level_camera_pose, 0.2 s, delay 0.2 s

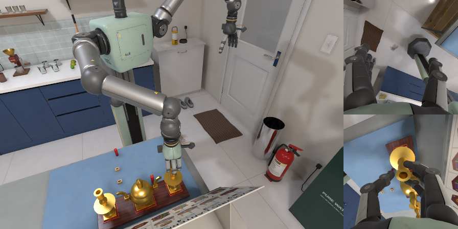R -20 676 481, 0 100 0, 17 0 -99, 40, tips 0 -23 144, 23 15 146, 0 34 146, -23 15 145. L 337 389 1142, 0 100 0, -68 0 -73, 126, tips 0 76 145, 23 -74 147, 0 -74 147, -23 -74 147. Base. Camera 906, -2 63 78, 100 3 0
R495669370500600500517500401040t500500500i500500500m500500500r500500500 L584597535500600500432500427126t500500500i500500500m500500500r500500500 B500500500

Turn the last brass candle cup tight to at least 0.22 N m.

R494669369500600500574500433057t500490500i500517500m500507500r500516502
